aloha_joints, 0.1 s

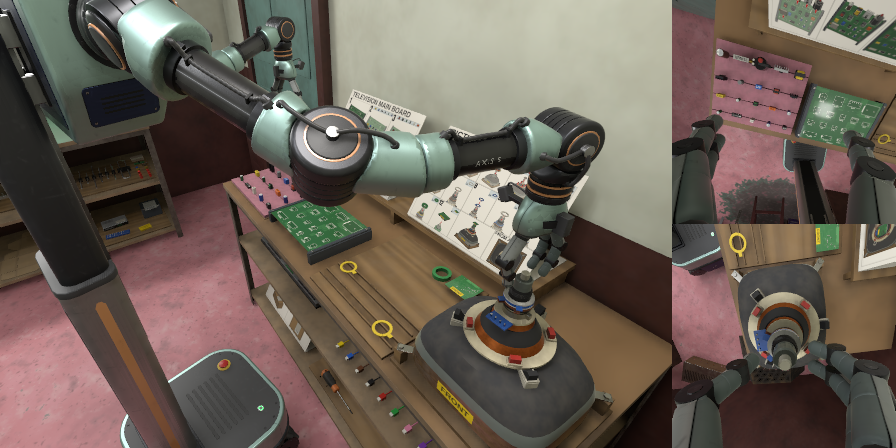R joints 20 61 56 55 -91 -13, 418 -697 316, 0 0 -100, 96 -28 0, 53, tips 0 -36 145, 12 34 147, -12 34 146. L joints 53 0 55 0 -108 90, 656 237 361, 0 0 -100, 0 -100 0, 126, tips 0 75 145, 12 -74 147, -12 -74 147. Torso joints 849. Base. Camera -139 -849 760, 56 61 -56, 72 -69 -4
[0.923, 0.000, 0.958, -0.001, -1.880, 1.570, 1.00, 0.000, 0.075, 0.145, 0.012, -0.074, 0.147, -0.012, -0.074, 0.147, 0.349, 1.063, 0.971, 0.965, -1.589, -0.233, 0.42, 0.000, -0.036, 0.145, 0.012, 0.034, 0.147, -0.012, 0.034, 0.146, 0.849, 0.000, 0.000, 0.000]

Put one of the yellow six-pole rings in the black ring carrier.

[0.925, 0.001, 0.954, 0.000, -1.879, 1.570, 1.00, 0.000, 0.075, 0.145, 0.012, -0.074, 0.147, -0.012, -0.074, 0.147, 0.310, 1.044, 1.078, 0.971, -1.613, -0.171, 0.42, 0.000, -0.036, 0.145, 0.012, 0.034, 0.147, -0.012, 0.034, 0.146, 0.849, 0.000, 0.000, 0.000]
